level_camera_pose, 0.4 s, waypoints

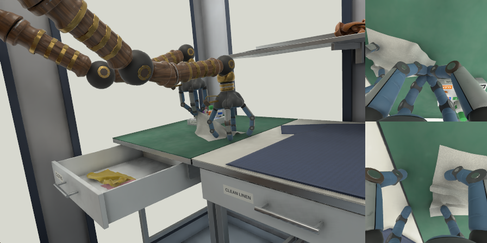R 181 263 1109, 2 100 -4, 29 3 96, 117, tips 0 -69 179, 67 0 178, 0 67 178, -68 0 179. L 48 185 1285, 7 100 -1, -98 8 18, 4, tips 0 13 174, 11 4 174, -2 -10 174, -11 0 174. Base. Camera 1083, -2 17 99, 99 11 0
R545566527502600496529503596117t500500500i500500500m500500500r500500500 L512546571507600499402508518004t500500500i500500500m500500500r500500500 B500500500

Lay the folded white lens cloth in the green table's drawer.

R545566528503600495528504596102t500508499i489500499m500489499r511500499 L512546571507600499402508518000t500487491i476497483m502523484r523500484
